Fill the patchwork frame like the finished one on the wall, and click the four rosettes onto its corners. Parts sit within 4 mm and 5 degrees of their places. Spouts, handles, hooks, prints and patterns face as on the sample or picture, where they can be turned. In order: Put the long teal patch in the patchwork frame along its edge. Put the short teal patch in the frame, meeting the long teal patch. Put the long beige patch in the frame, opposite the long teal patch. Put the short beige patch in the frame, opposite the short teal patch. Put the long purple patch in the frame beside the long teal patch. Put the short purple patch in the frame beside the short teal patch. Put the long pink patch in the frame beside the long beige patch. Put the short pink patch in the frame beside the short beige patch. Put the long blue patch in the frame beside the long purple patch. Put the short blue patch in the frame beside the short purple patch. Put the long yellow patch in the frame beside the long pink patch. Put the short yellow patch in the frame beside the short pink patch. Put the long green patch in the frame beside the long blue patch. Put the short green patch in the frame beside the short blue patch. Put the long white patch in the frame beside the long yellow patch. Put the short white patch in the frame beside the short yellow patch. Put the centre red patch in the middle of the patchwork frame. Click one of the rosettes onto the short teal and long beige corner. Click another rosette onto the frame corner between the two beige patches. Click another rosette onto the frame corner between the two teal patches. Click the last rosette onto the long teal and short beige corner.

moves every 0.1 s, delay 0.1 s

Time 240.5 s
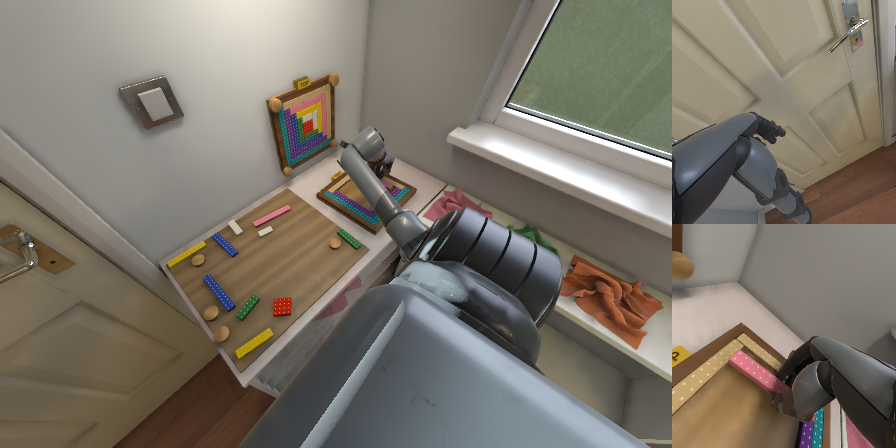C550 R541644425499600499565501576017t516529623i525563624m506563624r487542557e549608320 L339599217501600500576499435096t517513622i529394623m506393625r482393621e420598159 E450551

hold
hold
hold
R500503499499500502500
R499506499498501503500
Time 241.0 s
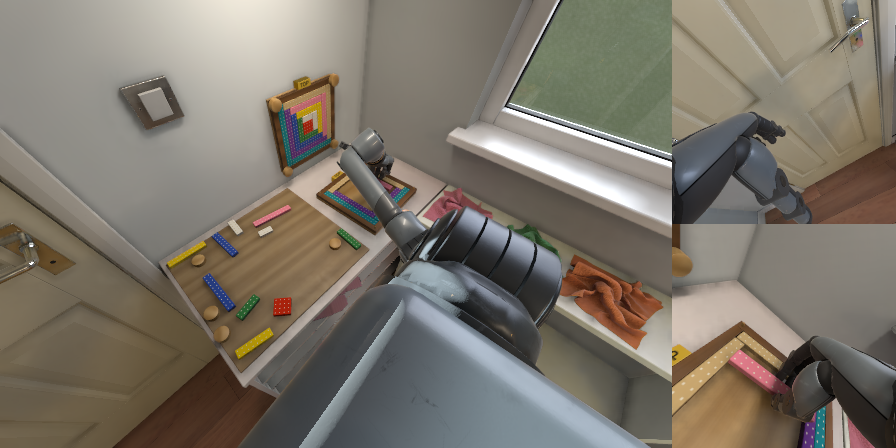C550 R540645425499600499565501576017t516529623i525563624m506563624r487542557e549608320 L339599217501600500576499435096t517513622i529394623m506393625r482393621e420598159 E450551

R499505500
R500503501
R500504500
R500505500
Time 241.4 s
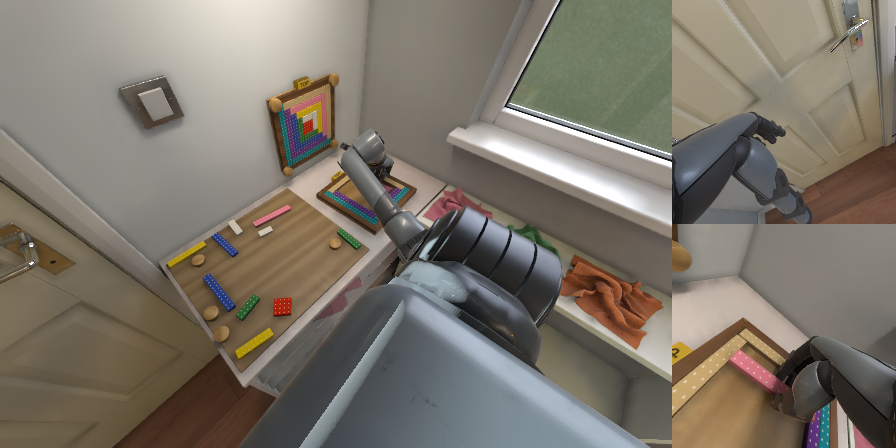C550 R540647425497600498566504575017t516529623i525563624m506563624r487542557e548608320 L339599217501600500576499435096t517513622i529394623m506393625r482393621e420598159 E450551

R500506500
R500506500
R500505500
R500504500t500508498i500497500m500497500r500501499
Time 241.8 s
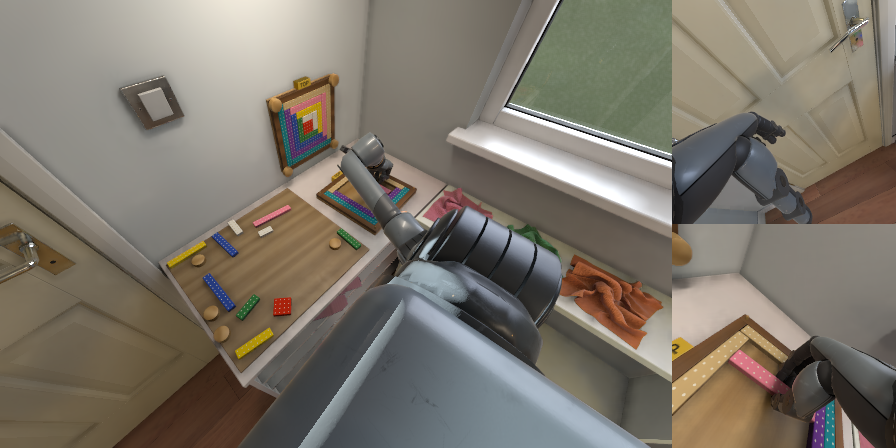C550 R540650425497600498566504575017t516529623i525563624m506563624r487542557e547608320 L339599217501600500576499435096t517513622i529394623m506393625r482393621e420598159 E450551

Rt500503500i500499500m500499500r500500499
Rt500499500i500501500m500501500r500499500
Rt500499500m500501499r500499501
Rt500498500i500502500m500502500r500500501
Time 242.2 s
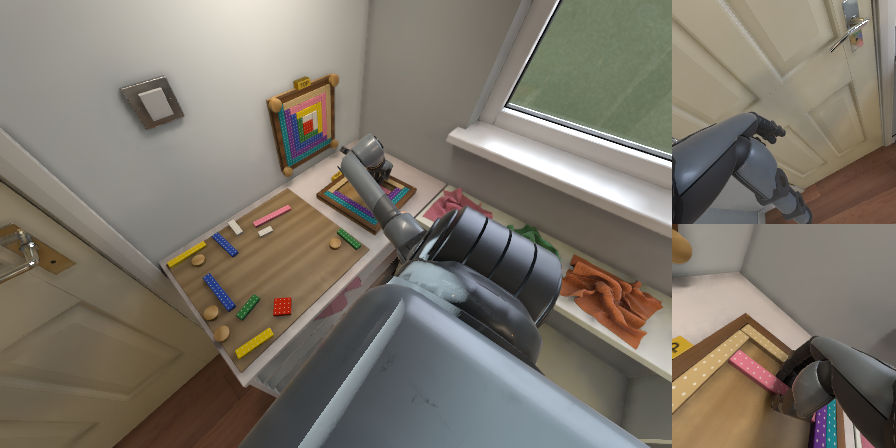C550 R540650425497600498566504575020t516528624i525564625m506564624r487542557e547608320 L339599217501600500576499435096t517513622i529394623m506393625r482393621e420598159 E450551

Rt500498500i500503500m500503500
Rt500498500m500502500
hold
R500500500501500499500i500502500
R498498501506500494500i500502500
R495496501512501489500
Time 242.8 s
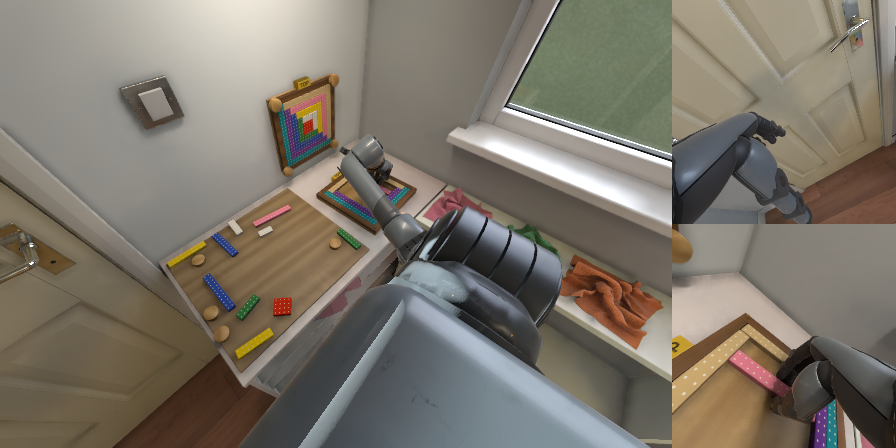C550 R540650425501600501566498575025t516526624i525567624m506567624r487542557e548609319 L339599217501600500576499435096t517513622i529394623m506393625r482393621e419598159 E450551

R494496501516502486500m500501500r500499504
R494496501515501486500t501500500r500499505
R497498502509500492500r500499505
R501500503r500499505
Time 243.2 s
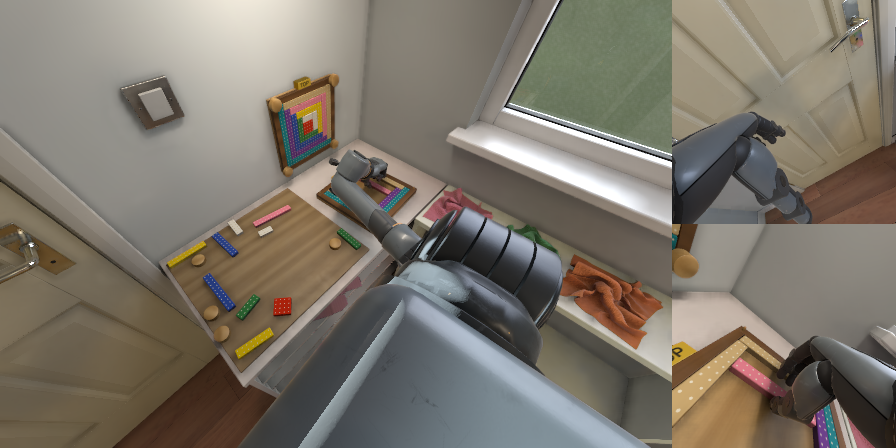C550 R538648427519596520564473572025t517526624i525568624m506567624r487541562e548611316 L339599217501600500576499435096t517513622i529394623m506393625r482393621e420598159 E450551

R505500505501500500500r500499504
R507500507
R507500507
R506500507
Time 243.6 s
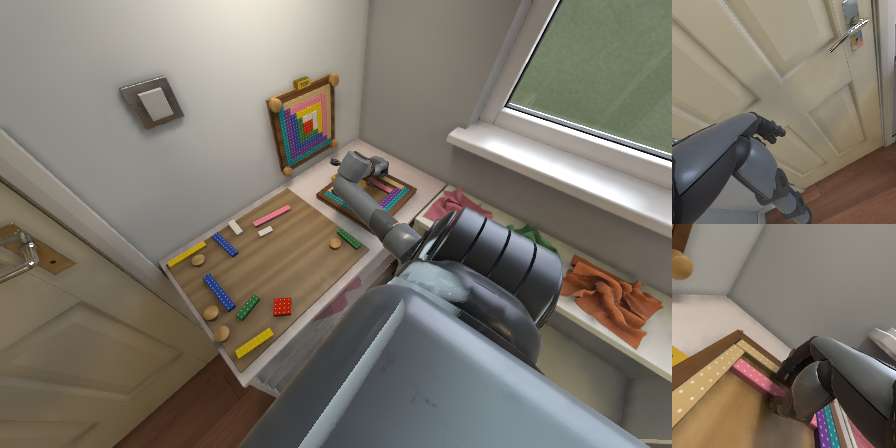C550 R541648429519596521564472571025t517526624i525568624m506567624r487540566e548610317 L339599217501600500576499435096t517513622i529394623m506393625r482393621e420598159 E450551

R506500508
R506499508
R505499506
R504500504
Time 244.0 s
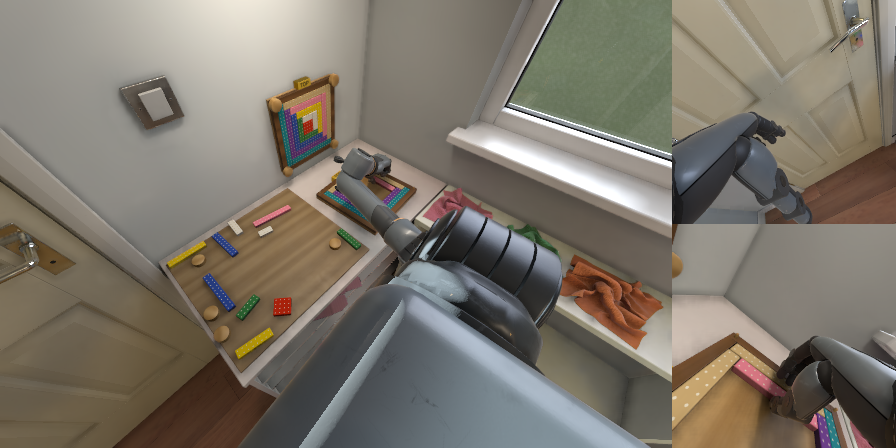C550 R543648432519596521564472571025t517526624i525568624m506567624r487540566e548608319 L339599217501600500576499435096t517513622i529394623m506393625r482393621e420598159 E450551

hold
R501500500
R499500498
R497501496
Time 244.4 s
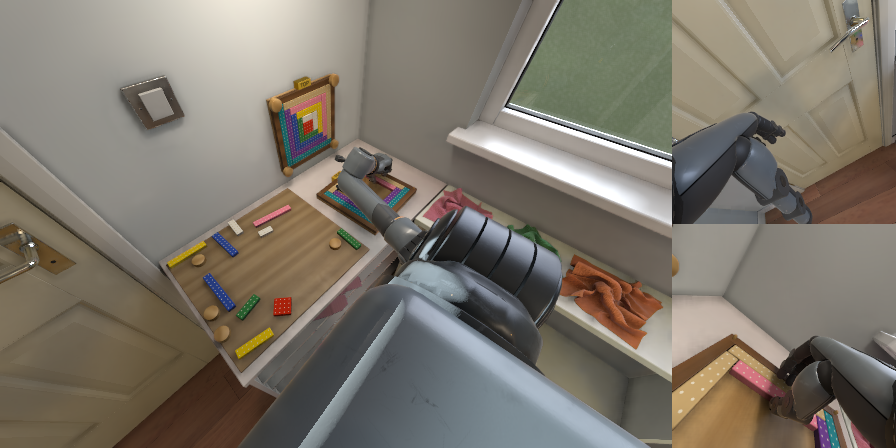C550 R544648432519596521564472571026t517525624i525568624m506567624r487540566e548608319 L339599217501600500576499435096t517513622i529394623m506393625r482393621e420598159 E450551

hold
hold
Rr500500501
Rm500501500
R500498500
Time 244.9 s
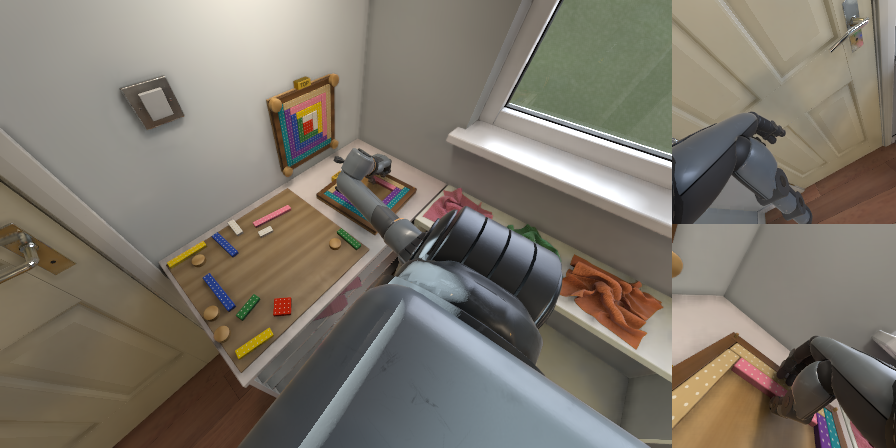C550 R543648432519596521564472571026t517525624i525568624m506568624r487540567e548609318 L339599217501600500576499435096t517513622i529394623m506393625r482393621e420598159 E450551

R499490499500499500500
R496483498499497500500
R484481492498491501500e509501495
R471484485497486502500t500499500i500502500m500501500e510503490
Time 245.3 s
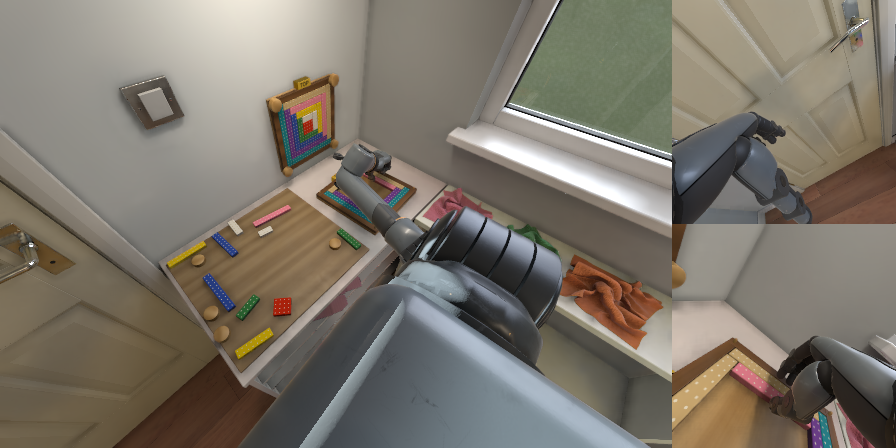C550 R540642430517596521560473576026t517525624i525568624m506568624r487540567e550609317 L339599217501600500576499435096t517513622i529394623m506393625r482393621e420598159 E450551

R464489481497483502500e508505488
R460494481497483502500e505505489
R460497481497483501500t500499500
R460498481496482501500
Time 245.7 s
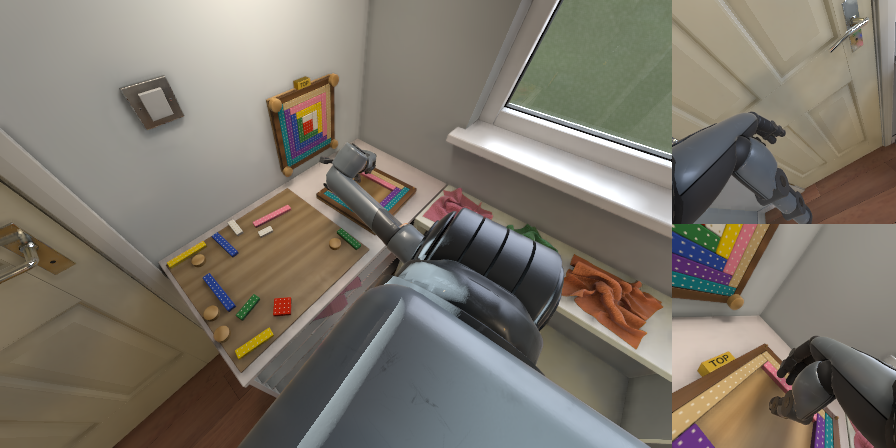C550 R525639423510597520542477588028t517524624i526570624m506569624r487540567e552610314 L339599217501600500576499435096t517513622i529394623m506393625r482393621e419598159 E450551

R460500480496482502500
R460500480496483502500
R460500481496483501500
R459499481496482500500
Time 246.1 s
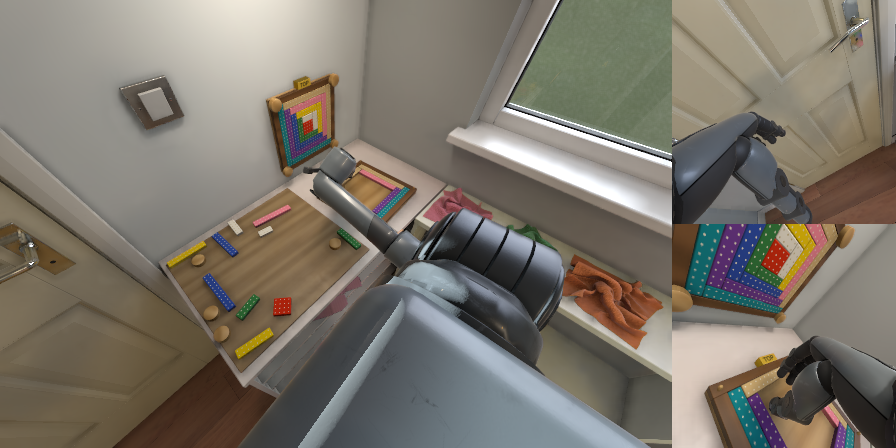C550 R505639414503599516514484598029t517524624i526570624m506569624r487540567e552612311 L339599217501600500576499435096t517513622i529394623m506393625r482393621e419598159 E450551

R459500481496482500500e499499503
R459500481496483501500e498498504
R460499481496483501500
R460499480496483500500
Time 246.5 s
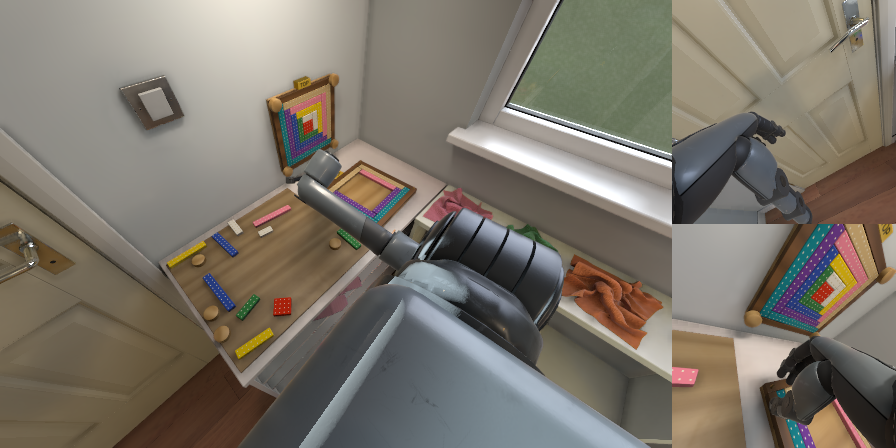C550 R486639406500599511488489599029t517524624i526570624m506569624r487540567e550612312 L339599217501600500576499435096t517513622i529394623m506393625r482393621e420598159 E450551

R460500480497482499500
R459500481497482499500
R460501481496483499500
R460501481496483499500
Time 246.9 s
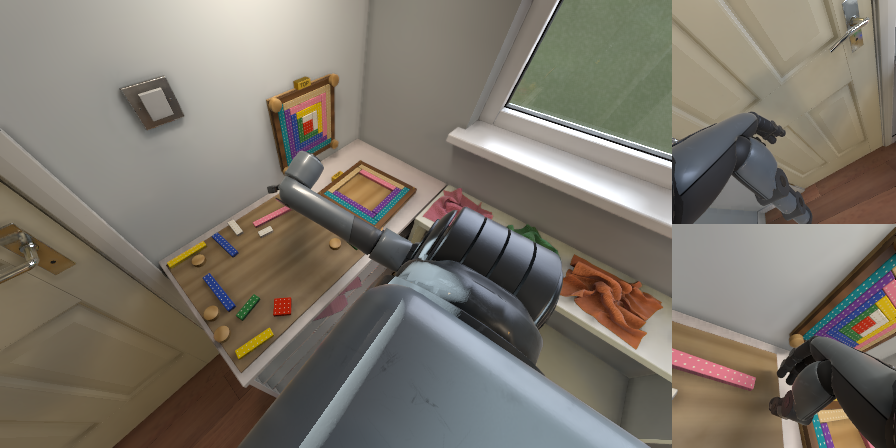C550 R471639399499600506465494594029t517524624i526570624m506569624r487540567e547611315 L339599217501600500576499435096t517513622i529394623m506393625r482393621e420598159 E450551

R461503482497483499500
R464505483497484499500
R474508487498488499500
R484509493499492499500
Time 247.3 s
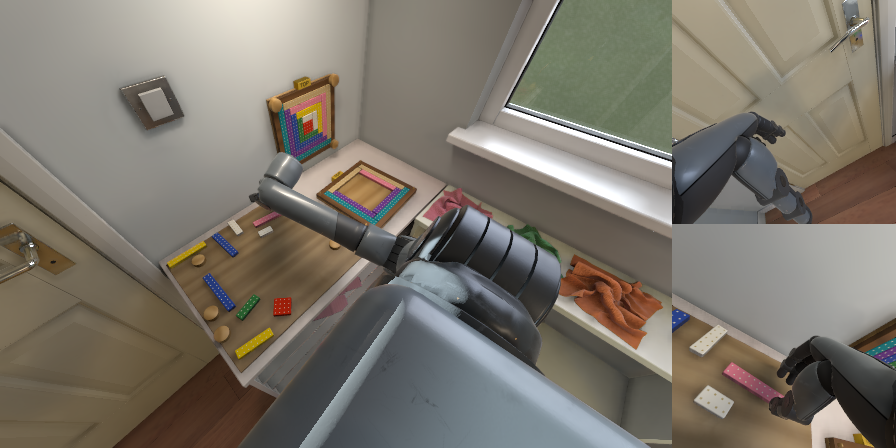C550 R453642391501600501442499582029t517524624i526570624m506569624r487540567e539610319 L339599217501600500576499435096t517513622i529394623m506393625r482393621e420598159 E450551

R493507497
R499503499
R501501500
hold
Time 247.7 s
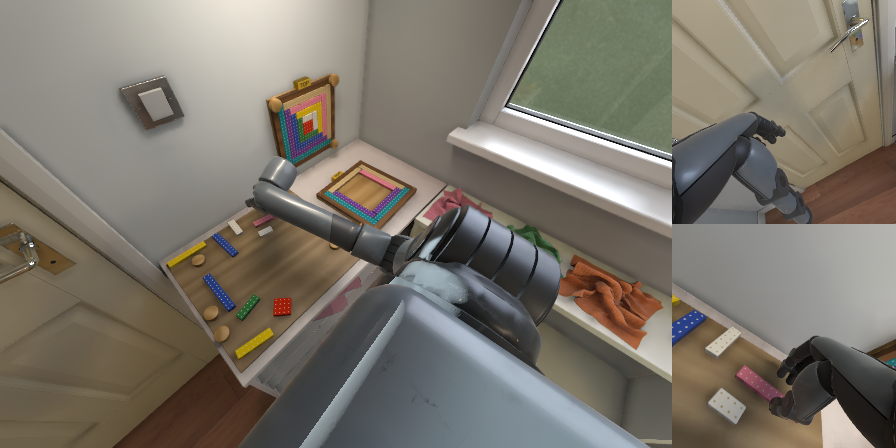C550 R452644390501600501440500580029t517524624i526570624m506569624r487540567e538610319 L339599217501600500576499435096t517513622i529394623m506393625r482393621e420598159 E450551

R500501500
hold
hold
hold
R500505500
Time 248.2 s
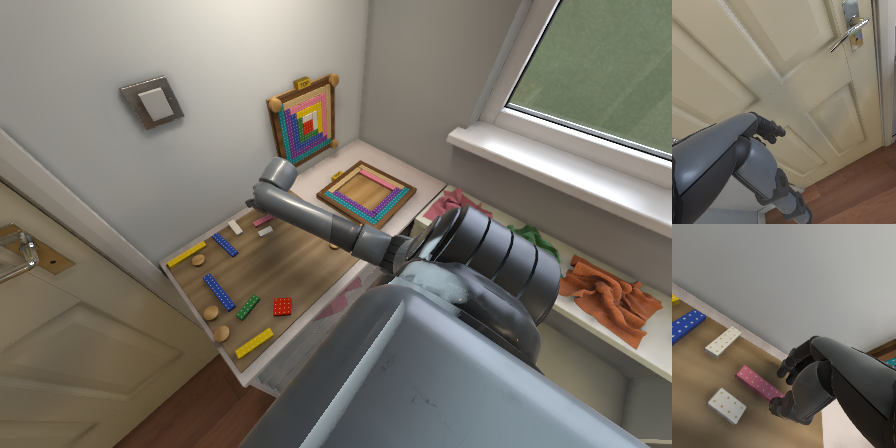C550 R452644390501600501440500580029t517524624i526570624m506569624r487540567e538610319 L339599217501600500576499435096t517513622i529394623m506393625r482393621e420598159 E450551

R499511500
R500513500
R500512500
R500510500
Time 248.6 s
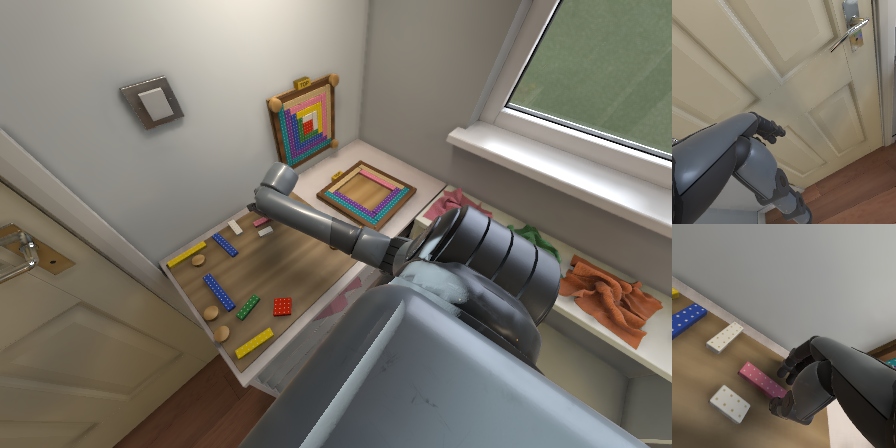C550 R451649390501600501440500580029t517524624i526570624m506569624r487540567e538611318 L339599217501600500576499435096t517513622i529394623m506393625r482393621e420598159 E450551

R500507500t500503500i500498500m500498500
Rt500506500i500496500m500496500
R500502500m500496500
Rt500505500i500496500m500496500
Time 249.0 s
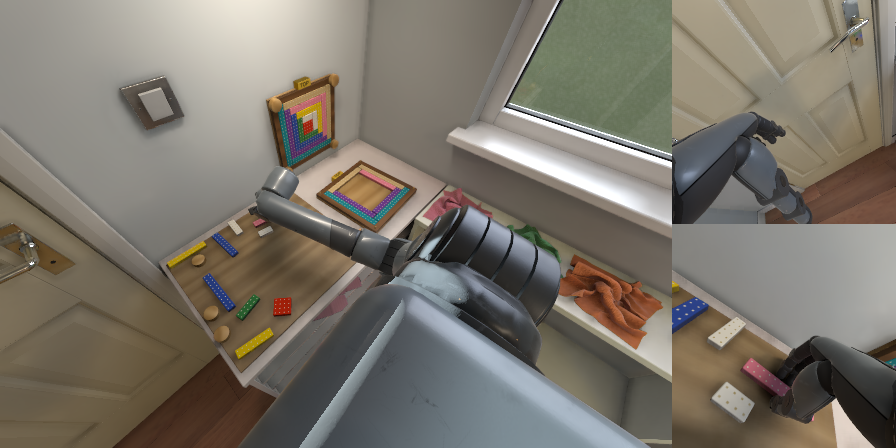C550 R451651390501600501440500580023t517528624i525567624m506567624r487540567e538611318 L339599217501600500576499435096t517513622i529394623m506393625r482393621e420598159 E450551

Rt500504500i500496500m500496500
Rt500499500i500496500m500498500
Rt500503499i500500499m500499500
Rt500507498i500499499m500498499r500500498
Rt501512497i500498499m500497498r500500497
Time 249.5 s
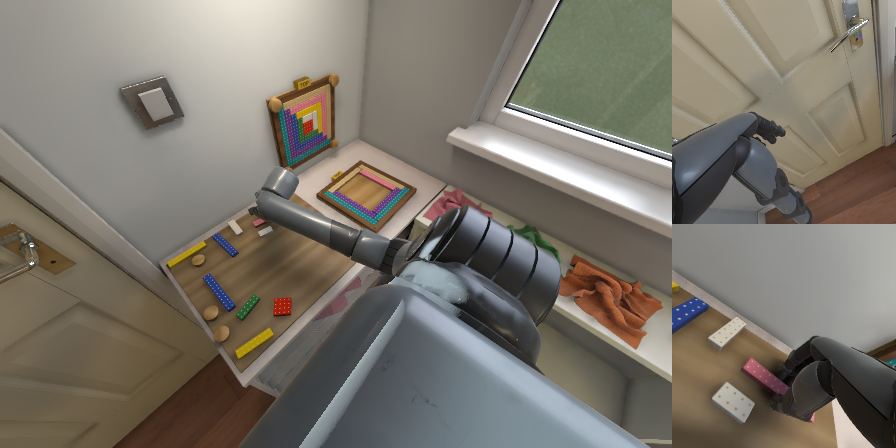C550 R451651390501600501440500580019t517529624i525565624m506564625r487540567e538611318 L339599217501600500576499435096t517513622i529394623m506393625r482393621e420598159 E450551

Ri500496499m500496498
Rr500500497
R500497500i500495499m500495498r500500497
R500488500
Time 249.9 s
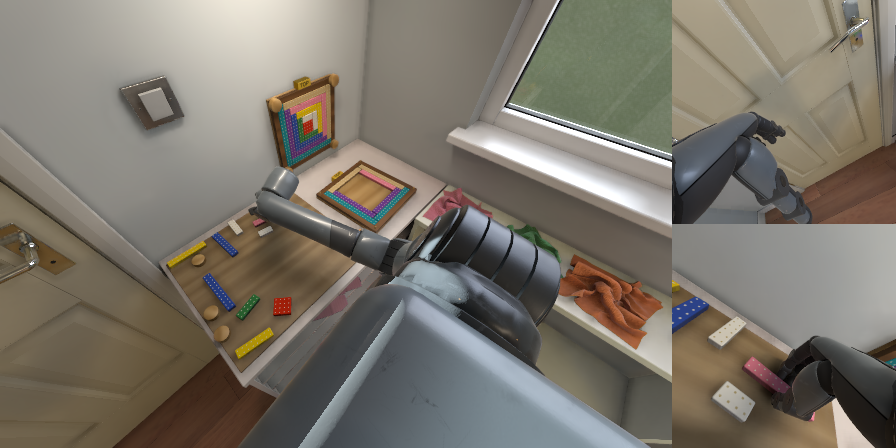C550 R451651390501600501440500580017t517531623i525565624m506565624r487540563e538611318 L339599217501600500576499435096t517513622i529394623m506393625r482393621e420598159 E450551

R504478502r500500497
R516472507499498501500e514492510
R529473514499496500500
R541480521500496500500r500501497
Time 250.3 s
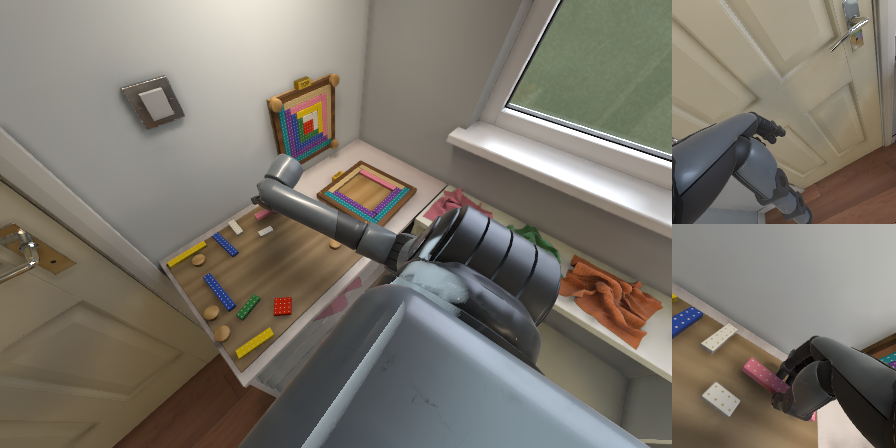C550 R458640393501600501438500578017t517531623i525565624m506565624r487540560e544608321 L339599217501600500576499435096t517513622i529394623m506393625r482393621e420598160 E450551

R547489524500496500500
R550496524500496500500
R550498524500496500500
R550500525500496500500r500501499
